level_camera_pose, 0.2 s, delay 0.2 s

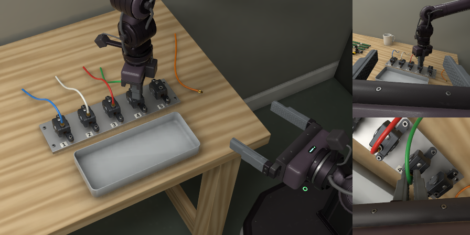R -40 1016 902, 0 100 0, 23 0 97, 7. L 185 751 597, -74 7 67, 67 2 74, 110. Camera 1084, 4 78 63, 100 -5 0
R490754475500600500523500597007 L546688399426507567567502574110

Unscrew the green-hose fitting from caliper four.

R490754475500600500487500599024
